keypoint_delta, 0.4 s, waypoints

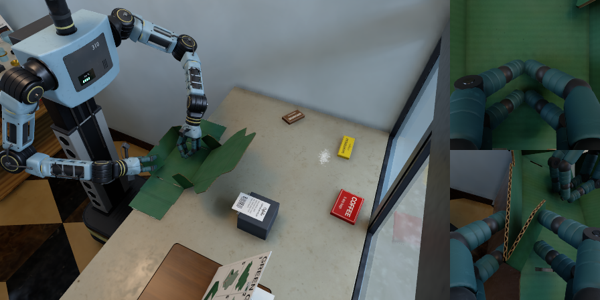R -294 978 844, 60 50 63, 80 -45 -40, 25, tips 18 -21 129, 19 20 129, -19 17 129, -19 -18 129. L -158 997 906, -22 87 -45, -90 1 44, 0, tips 19 6 131, 19 -7 130, -19 -8 130, -19 7 130. Base. Camera 1024, 0 73 68, 100 0 0

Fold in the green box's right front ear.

R502503507513493493489505505t500505500i500492498m500493498r500508498 L501512501494500503502500499t500498499i500504499m500505499r500495499 B500500500
